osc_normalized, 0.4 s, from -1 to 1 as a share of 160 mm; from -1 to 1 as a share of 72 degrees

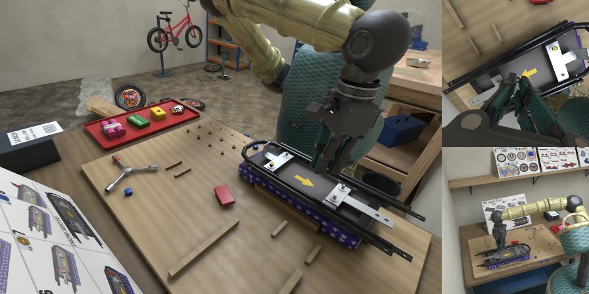R 562 288 131, 0 -1 -100, -63 -78 0, 9. Camera 978 428 415, -55 -62 -56, -77 64 5

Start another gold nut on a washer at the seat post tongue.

[-0.035, 0.303, -0.076, 0.003, -0.002, -0.079, 0.88]
